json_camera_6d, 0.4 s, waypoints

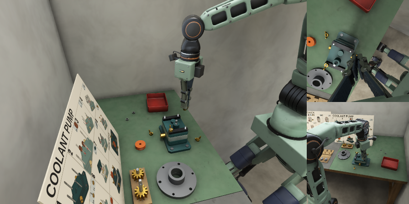R 124 6 707, 2 84 54, 60 -44 66, 2. Base. Camera 522, -2 -84 -54
{"arm": {"position": [0.124, 0.006, 0.707], "rotation": [-0.797, -0.318, 0.514, 0.604, -0.441, 0.664], "gripper": 0.002}, "base": [0.000, 0.000, 0.000]}

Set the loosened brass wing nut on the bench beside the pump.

{"arm": {"position": [0.157, 0.066, 0.753], "rotation": [-0.589, -0.431, 0.684, 0.808, -0.332, 0.487], "gripper": 0.001}, "base": [0.000, 0.000, 0.000]}
